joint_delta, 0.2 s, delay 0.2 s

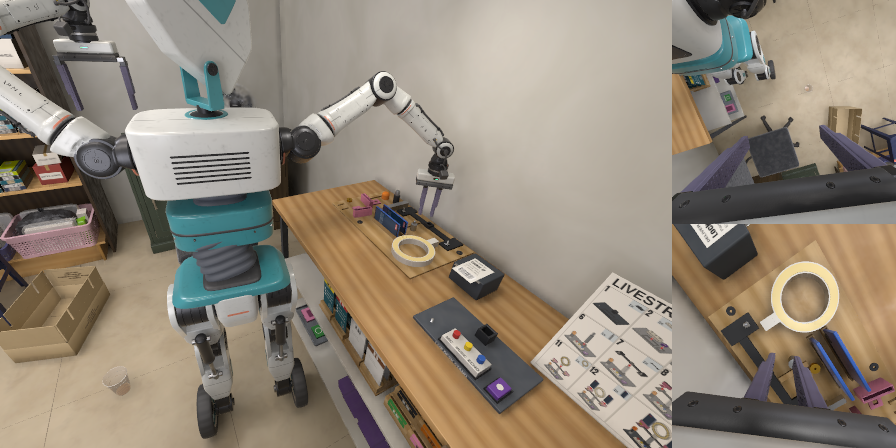R joints -33 124 -85 78 -143 -52 -80, 50 -740 123, -1 0 -100, 53 85 0, 33. L joints -11 135 45 100 -40 104 -141, 339 282 472, 0 0 -100, 0 100 0, 128. Torso joints 398. Base. Camera -767 -37 720, 77 -31 -56, -33 -94 6

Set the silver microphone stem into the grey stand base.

R487513523508498502360504 B500500500
